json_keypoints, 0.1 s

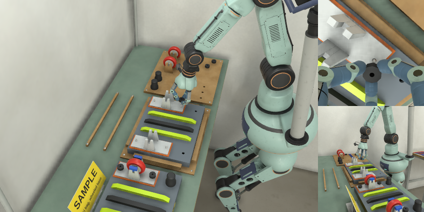R 352 17 82, 14 -3 -99, -99 7 -14, 19, tips 0 -16 145, 16 9 146, -15 9 145. Base. Camera 384 1141 1074, 5 -73 -68, -100 -7 1
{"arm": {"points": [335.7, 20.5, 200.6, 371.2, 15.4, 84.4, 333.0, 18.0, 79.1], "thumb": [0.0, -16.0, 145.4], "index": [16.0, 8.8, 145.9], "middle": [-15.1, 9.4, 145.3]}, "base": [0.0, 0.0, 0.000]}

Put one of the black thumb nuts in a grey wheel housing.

{"arm": {"points": [335.7, 19.5, 192.6, 364.0, 14.9, 75.4, 340.4, 16.5, 72.1], "thumb": [0.0, -2.3, 138.2], "index": [-3.4, -2.7, 133.9], "middle": [2.7, 0.9, 135.2]}, "base": [0.0, 0.1, 0.000]}
